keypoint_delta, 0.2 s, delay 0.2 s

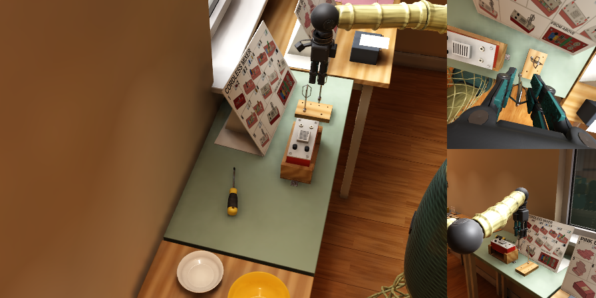R 280 1164 1381, 1 100 0, 28 0 96, 31. Base. Camera 1393, -3 74 67, 100 4 0

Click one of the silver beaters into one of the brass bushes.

R449465430504501511497501488
